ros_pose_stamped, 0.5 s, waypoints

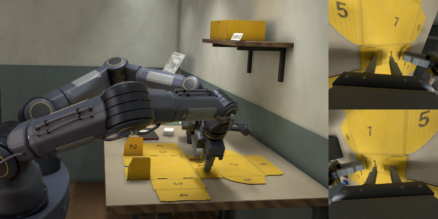R 583 -50 33, 0 53 -85, 0 -85 -53, 36. L 583 57 33, 0 -53 -85, 0 -85 53, 36. Base. Camera 287 -1143 404, 15 97 -19, 99 -14 3
right_pose: {position: {x: 0.5829, y: -0.0496, z: 0.0327}, orientation: {x: -0.962, y: 0.001, z: -0.001, w: 0.274}}
right_gripper: {position: 0.0358}
left_pose: {position: {x: 0.5832, y: 0.0570, z: 0.0326}, orientation: {x: 0.961, y: 0.002, z: 0.000, w: 0.277}}
left_gripper: {position: 0.0357}
base: {forward: 0.0000, left: 0.0000, turn_left: 0.000}

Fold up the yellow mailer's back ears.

right_pose: {position: {x: 0.5831, y: -0.0722, z: 0.0703}, orientation: {x: -0.971, y: -0.001, z: -0.003, w: 0.240}}
right_gripper: {position: 0.0758}
left_pose: {position: {x: 0.5833, y: 0.0796, z: 0.0696}, orientation: {x: 0.970, y: 0.002, z: -0.002, w: 0.242}}
left_gripper: {position: 0.0757}
base: {forward: 0.0000, left: -0.0001, turn_left: 0.000}
